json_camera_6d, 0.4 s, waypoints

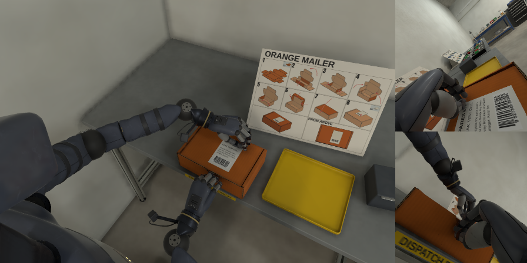R 35 152 851, 44 -27 86, 19 -91 -38, 0, tips 15 41 124, 21 50 126, 4 50 125, -12 51 122, -28 53 109. L 147 50 875, 57 64 52, -75 15 64, 0, tips 12 -43 122, 21 -56 126, 4 -56 125, -13 -57 122, -27 -60 109. Base. Camera 1675, -7 -63 -78
{"right": {"position": [0.035, 0.152, 0.851], "rotation": [-0.877, -0.330, 0.350, 0.189, -0.906, -0.379], "gripper": 0.000, "thumb": [0.015, 0.041, 0.124], "index": [0.021, 0.050, 0.126], "middle": [0.004, 0.050, 0.125], "ring": [-0.012, 0.051, 0.122], "little": [-0.028, 0.053, 0.109]}, "left": {"position": [0.147, 0.050, 0.875], "rotation": [-0.330, 0.752, -0.571, -0.755, 0.153, 0.638], "gripper": 0.000, "thumb": [0.012, -0.043, 0.122], "index": [0.021, -0.056, 0.126], "middle": [0.004, -0.056, 0.125], "ring": [-0.013, -0.057, 0.122], "little": [-0.027, -0.060, 0.109]}, "base": [0.000, 0.000, 0.000]}

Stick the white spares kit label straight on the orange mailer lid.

{"right": {"position": [0.036, 0.152, 0.851], "rotation": [-0.877, -0.330, 0.349, 0.190, -0.906, -0.378], "gripper": 0.000, "thumb": [0.015, 0.045, 0.123], "index": [0.021, 0.048, 0.124], "middle": [0.004, 0.050, 0.124], "ring": [-0.012, 0.051, 0.122], "little": [-0.028, 0.053, 0.109]}, "left": {"position": [0.129, 0.079, 0.864], "rotation": [-0.330, 0.752, -0.570, -0.757, 0.150, 0.636], "gripper": 0.013, "thumb": [0.011, -0.028, 0.126], "index": [0.021, -0.056, 0.126], "middle": [0.004, -0.056, 0.125], "ring": [-0.013, -0.057, 0.122], "little": [-0.027, -0.060, 0.109]}, "base": [0.000, 0.000, 0.000]}
